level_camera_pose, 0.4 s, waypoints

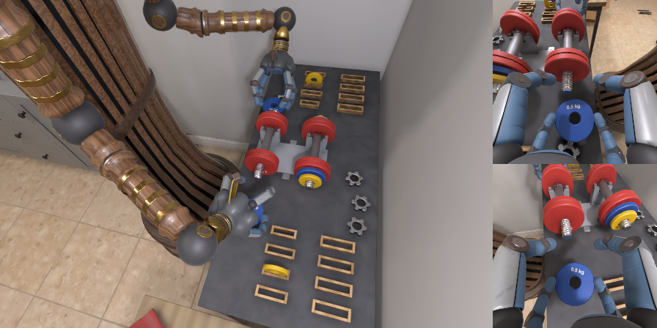R -53 730 349, 34 67 66, 44 51 -74, 108, tips 0 -61 179, 61 0 179, 4 66 179, -67 -4 179. L 27 728 732, -19 67 -72, -82 -51 -26, 108, tips 0 61 179, 61 0 179, 4 -67 179, -67 4 179. Base. Camera 1621, -8 84 54, 100 9 0
R487682337534567566544551426108t500500500i500500500m500500500r500500500 L507682433481567428418449474108t500500500i500500500m500500500r500500500 B500500500

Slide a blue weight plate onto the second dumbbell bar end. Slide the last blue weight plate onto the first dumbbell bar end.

R486681337531568566583515446093t500500499m476456485r545523485 L502671436481568430402483510094i500499500m476544486r545477485
